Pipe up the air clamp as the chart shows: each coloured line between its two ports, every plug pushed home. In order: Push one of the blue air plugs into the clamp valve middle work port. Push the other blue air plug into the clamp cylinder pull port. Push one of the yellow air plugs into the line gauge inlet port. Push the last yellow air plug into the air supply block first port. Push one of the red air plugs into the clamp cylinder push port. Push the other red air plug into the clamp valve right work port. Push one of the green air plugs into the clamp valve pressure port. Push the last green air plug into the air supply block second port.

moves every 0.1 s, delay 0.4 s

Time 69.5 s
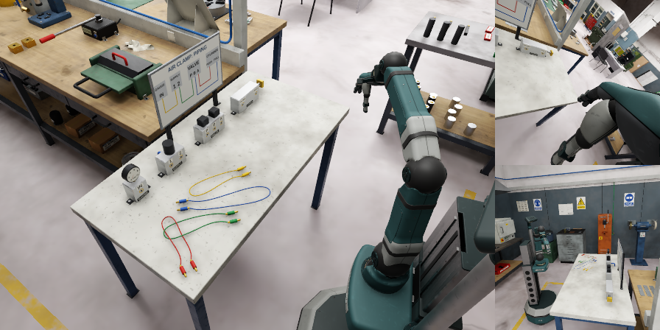C547 R603689510499600500497500600096t515488623i521606624m504606625e613666397

hold
Rm500498500
Ri498500500m500481499
Ri496500500m500456485
Ri495500500m501444462
Rm502457456
Ri498500500m502480467
Rm501495486
Rm501498493
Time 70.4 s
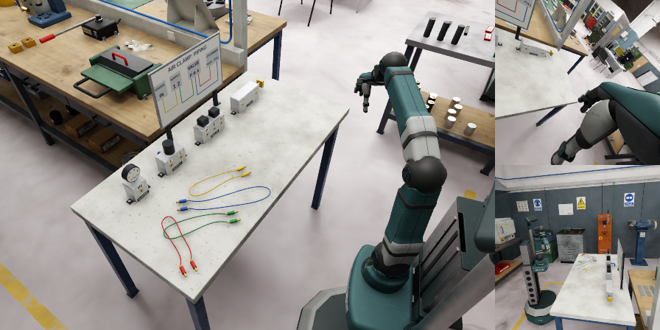C547 R603689510499600500497500600081t515488623i518606624m504563611e613666397

Rm500500495
R500499500
R500496500e500496500
R500493500e500492500
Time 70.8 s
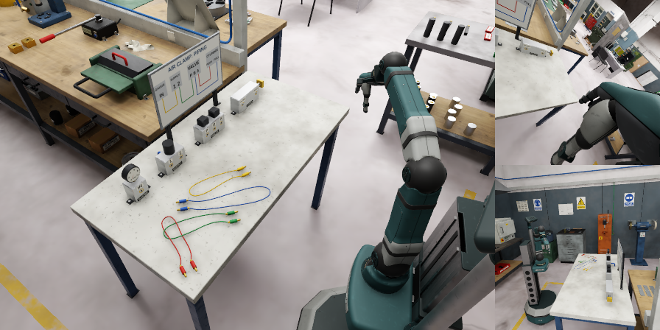C547 R603689510499600500497500600071t515488623i516605624m506543578e613666397

R500489500e500488500
R500486500e500486500
R500483500e500482500
R500480500e500480500
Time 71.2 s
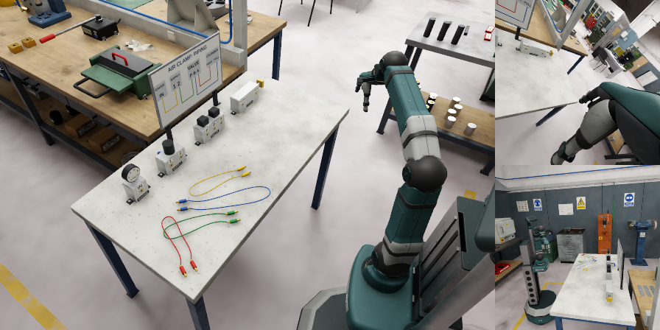C547 R603687510499600500497500600072t515488623i516605624m506544574e613664397

R500476500e500479501
R500473500e500479502
R500475500e500479501
R500478500e500479500
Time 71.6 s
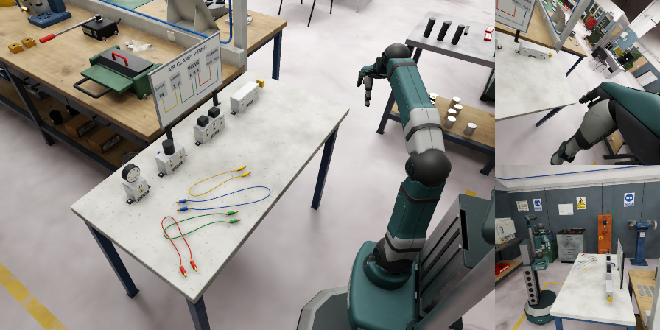C547 R603680510499600500497500600072t515488623i516605624m506544574e613657397

R500480500e500479500
R500479500e500479500
R500479500e500479500
R500478500e500479500
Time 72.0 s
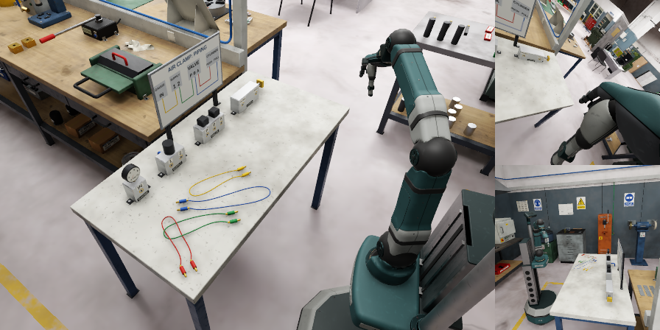C547 R603669510499600500497500600072t515488623i516605624m506544574e613648398

R500480500e500479500
R500479500e500479500
R500479500e500479500
R500480500e500479500
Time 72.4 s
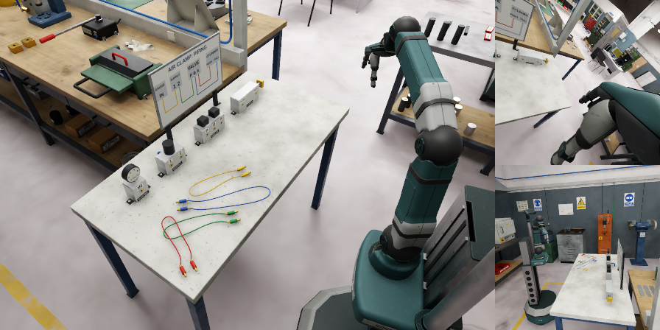C547 R603660510499600500497500600072t515488623i516605624m506544574e613639398

R500479500e500479500
R500478500e500479500
R500479500e500479500
R500481500e500479500
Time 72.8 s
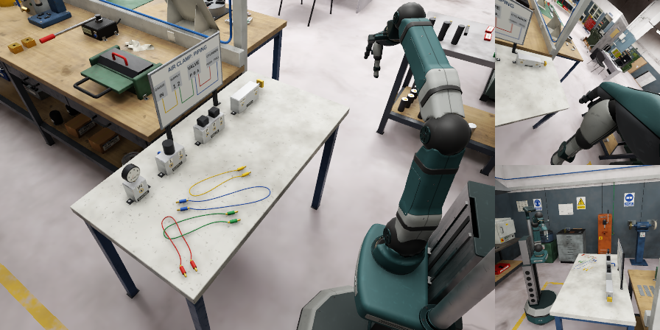C547 R603651510499600500497500600072t515488623i516605624m506544574e613630398

R500480500e500479499
R500478500e500479500
R500478500e500479500
R500480500e500479500
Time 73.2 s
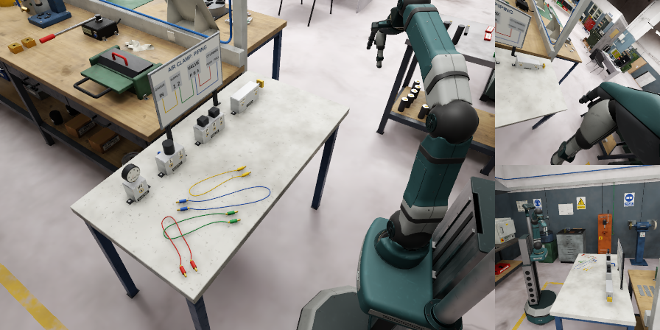C547 R603642510499600500497500600072t515488623i516605624m506544574e613621398

R500479500e500479500
R500479500e500479500
R500479500e500479500
R500479500e500479500
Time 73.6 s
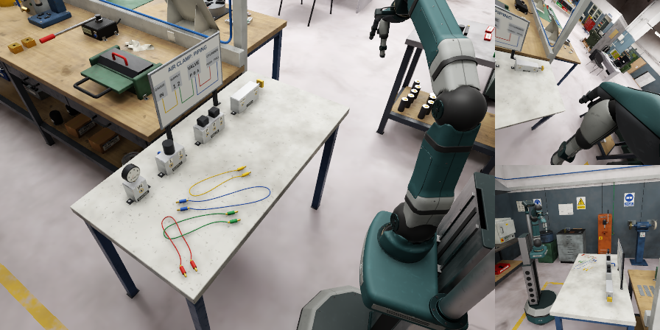C547 R603633510499600500497500600072t515488623i516605624m506544574e613612398

R500478500e500479500
R500479500e500479500
R500480500e500479500
R500480500e500479499
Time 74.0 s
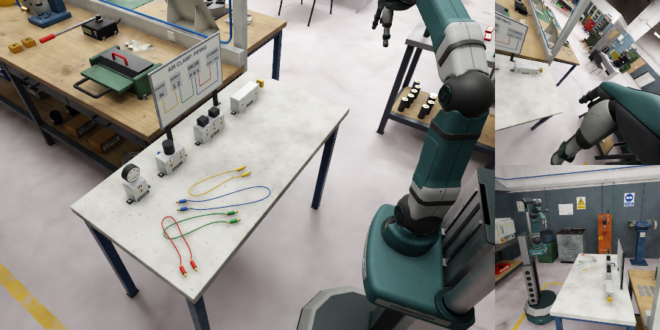C547 R603624510499600500497500600072t515488623i516605624m506544574e613603398

R500480500e500479499
R500479500e500479500
R500478500e500479500
R500478500e500479500
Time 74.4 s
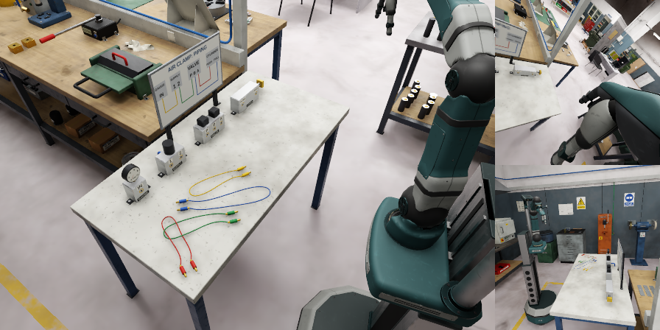C547 R603615510499600500497500600072t515488623i516605624m506544574e613594398

R500479500e500479500
R500481500e500479499
R500484500e500479498
R500487500e500481498
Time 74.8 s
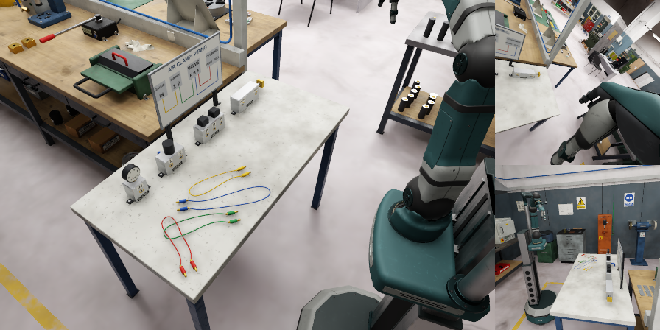C547 R603606510499600500497500600072t515488623i516605624m506544574e613585398

R500491500e500488499
R500495500e500494500
hold
hold
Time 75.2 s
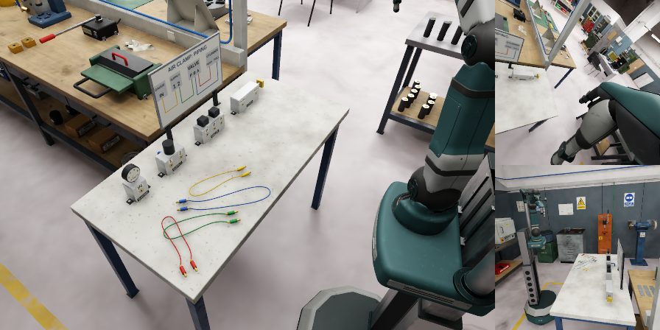C547 R603599510499600500497500600072t515488623i516605624m506544574e613577397

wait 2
R489509507500499501500t500509501i499491501
R476520514500497502500t500512501i499489501
R464531520500496502500t500513501i500487501
R456537522501495503500t500511497i500487491
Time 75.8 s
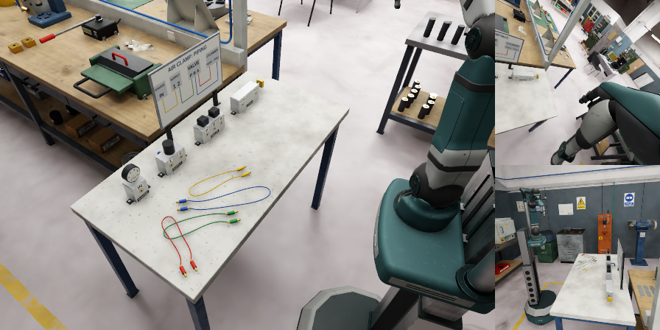C547 R604598510499600500497500600072t515488623i516605624m506544574e613575397

R450542520501495503500t500511491i500487486
R447544516501494504500t501513483i501488483
R446544511501495504500t500510485i501490489
R445544508500495504500t501511490i502490496
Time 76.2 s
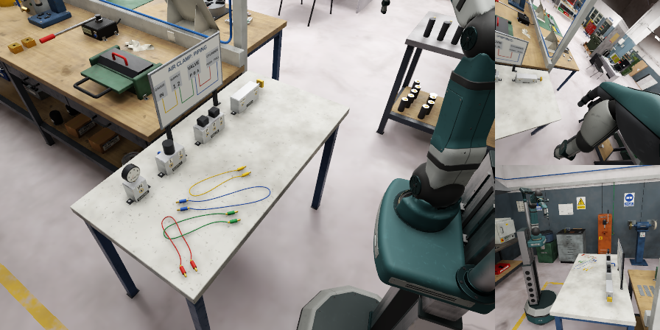C547 R593608516497600500492500600053t515500624i515592625m506544574e611576403

R445545503500494504500t501511496i501491499
R444546499500494504500i501495500
R445546495500494504500t500502500i500497500
R445545491500495504500
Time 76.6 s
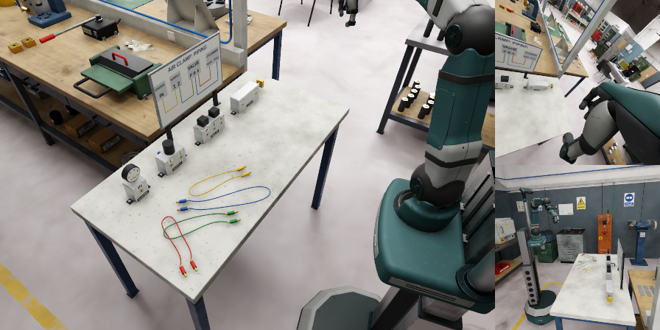C547 R571626522492600500485499599029t516515609i516576608m506544574e606578410

R446546487500495504500t500499500
R448546483500495504500t500499500
R449546479500494504500t500502499i501496499m500500499
R450545476500494504500t500503500i500500499m500500501
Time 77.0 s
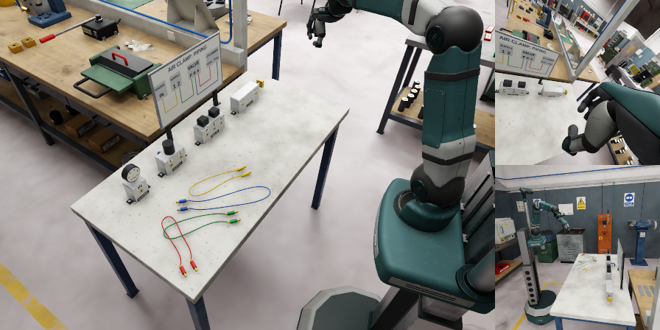C547 R549646522488599498476499597017t517524607i517569608m506544574e599582416

R452546472499495504500t500503499i500497499m500500499
R454546468499495504500t500501500i499502500m500500501
R457545465499494504500i500501501
R459544462499494503500
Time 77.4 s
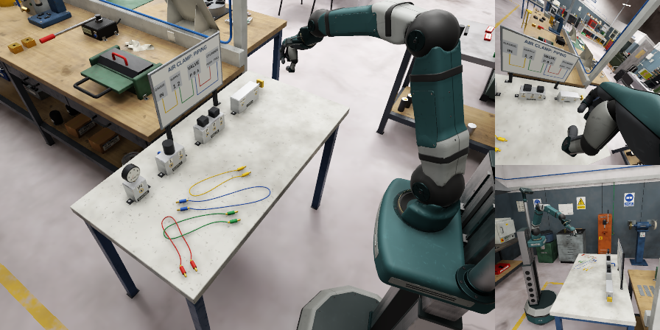C547 R527665515483598496469498595017t517524606i517567607m506544574e591585420

R462544459498494503500
R464544456498495504500
R468543453498495504500
R471542451498494503500
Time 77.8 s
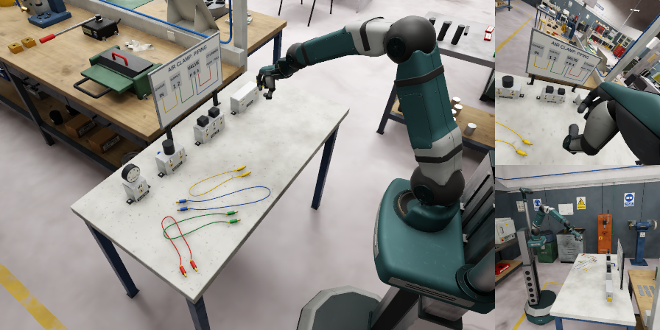C547 R509685502478597493461498592015t517525606i517568608m506543574e581590422

R474541449498494503500
R477541446498494503500
R481540444497494503500
R485539443497494503500
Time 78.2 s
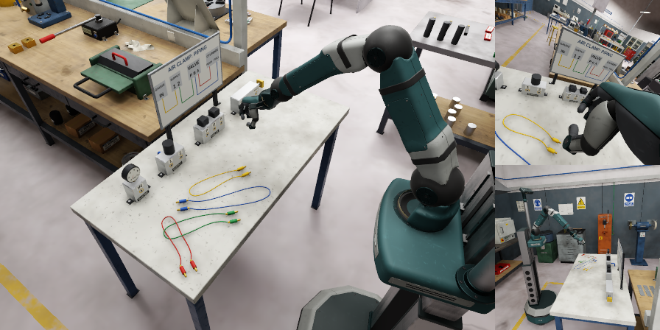C547 R495703483475596489454498589015t517525606i517568608m506543575e571595421

R489538441497494503500
R493538440497494503500
R498536439497494503500
R502535438497493503500
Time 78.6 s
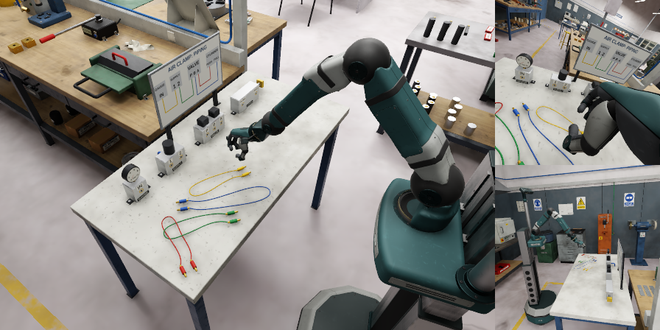C547 R486720461472595483446499584015t517525606i517568608m506543575e561601418

R506533437496493503500
R510531437496493503500
R515529438496493502500
R518527441496493502500
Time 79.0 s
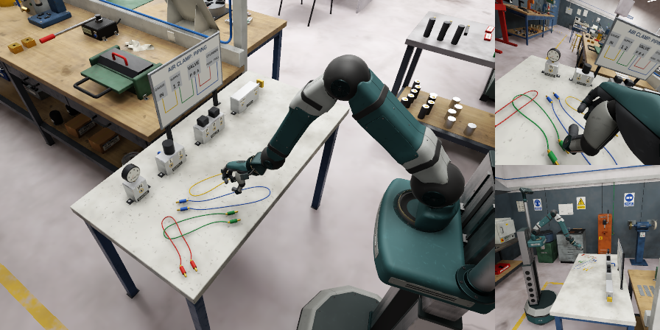C547 R484736436470592476438500579015t517525606i517568608m506543575e550609412

R519523448496494502500
R518517458496495502500
R511509475
R504503490499499500500
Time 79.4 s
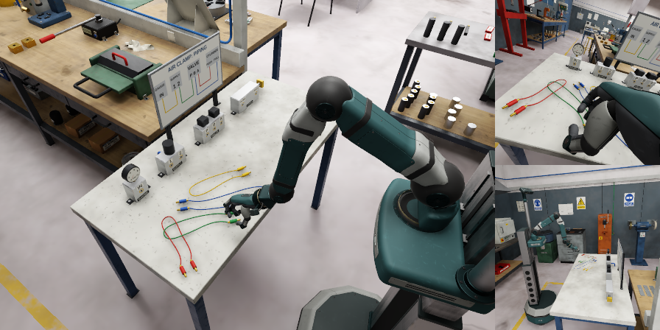C547 R490749410470590469431502572015t517525606i517568608m506543575e541617402

hold
hold
hold
hold
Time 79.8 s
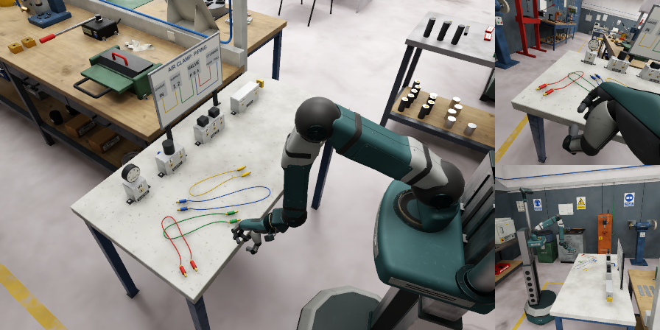C547 R496755396470588464427503568015t517525606i517568608m506543575e538621397

B503500499
B512500494
B524500487
B537499481
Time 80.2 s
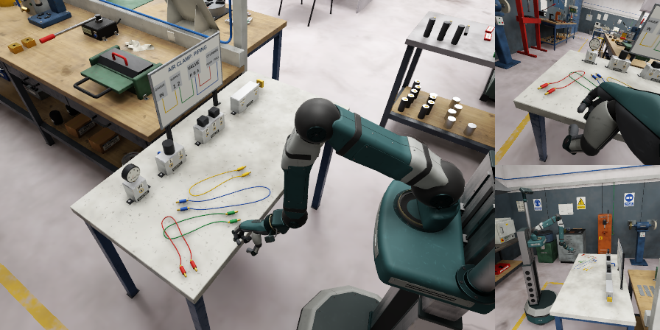C547 R496755395470588463427503568015t517525606i517568608m506543575e538621397

B547499476
R499501501 B555499473
B561498469
R499500501 B565498466
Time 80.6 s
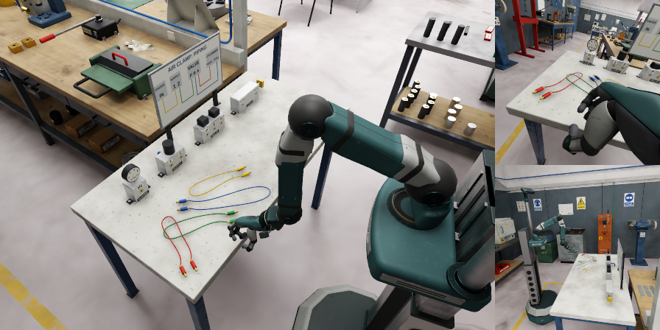C547 R488755403469588465429503570015t517525606i517568608m506543575e530621403

B565498468
B563498469
B557498471
B549499476
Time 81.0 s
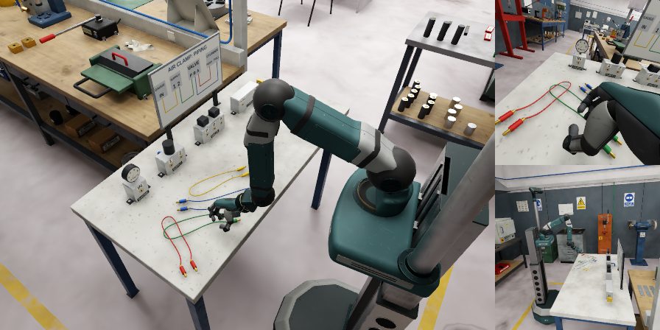C547 R467755425466588468436503576015t517525606i517568608m506543575e509621421

B539499482
R502499498 B527500487
B514500493
R502499499
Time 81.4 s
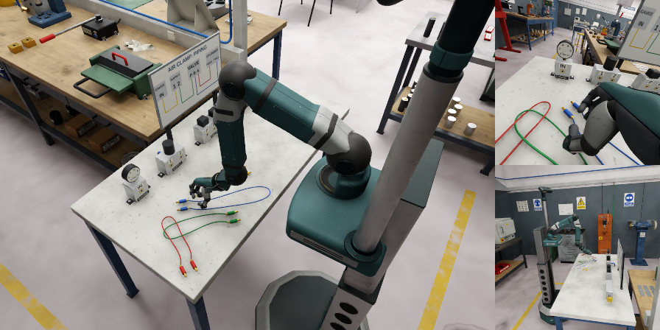C547 R449755448464588470442504582015t517525606i517568608m506543575e491621440

hold
hold
hold
hold
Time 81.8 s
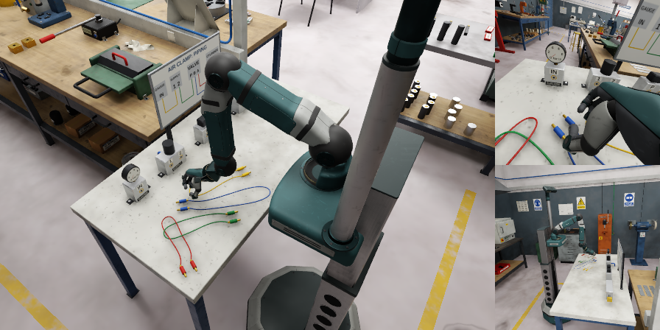C547 R443755455463588471444504583015t517525606i517568608m506543575e485621446

hold
R500502499
R496512496500499500500
R492523492500497500500
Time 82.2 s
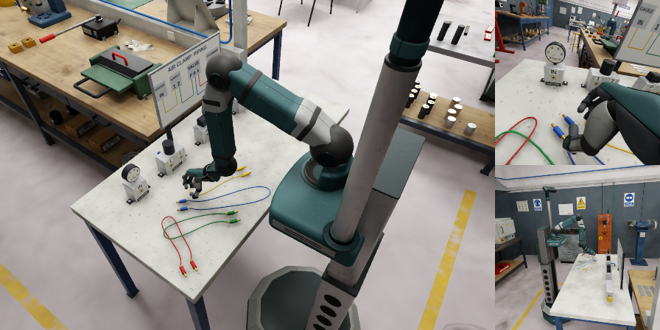C547 R444755455463588471444503583015t517525606i517568608m506543575e485621446

R489531489500496500500
R489534489500497500500
R492532493500498500500
R495528497
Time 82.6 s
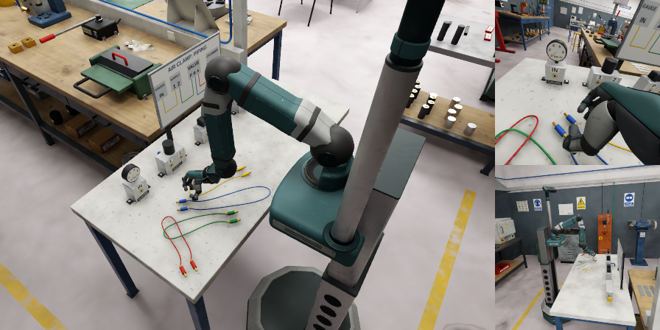C547 R442760453463588471443504582015t517525606i517568608m506543575e483626446

R497521501
R497514504
hold
R500502502
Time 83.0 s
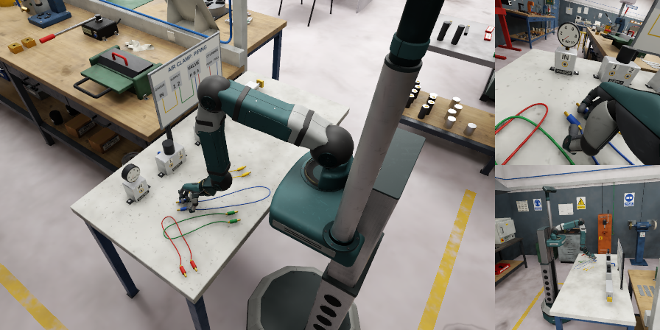C547 R439774450465588469440504580015t517525606i517568608m506543575e477640445

hold
hold
hold
R499501500t501505500i501495500
